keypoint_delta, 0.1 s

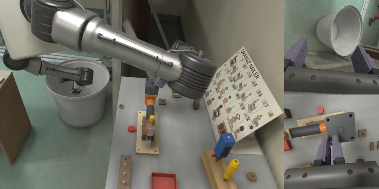R 123 634 773, -37 93 1, 2 0 100, 8. L -321 902 1042, -53 72 45, -3 -54 84, 94. Base. Camera 891, 5 67 74, 100 -8 0

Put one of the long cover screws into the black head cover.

R500505500500500508500500492 L500500500 B500500500
